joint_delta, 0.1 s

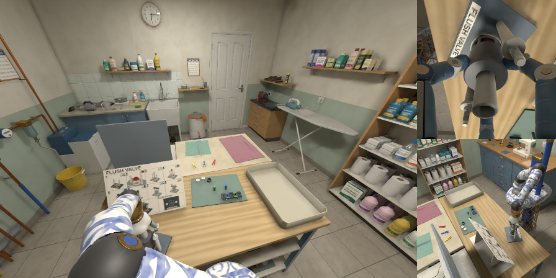R joints -79 46 -50 101 42 54 37, 404 323 932, -1 -1 -100, 90 -44 0, 50, tips 0 -33 146, 27 16 146, -30 17 146. Torso joints 575. Base. Camera 27 129 1623, 83 -22 -51, -25 -97 0

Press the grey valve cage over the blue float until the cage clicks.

R503503505504504491496485t500535482i459475471m542474471 B500500500
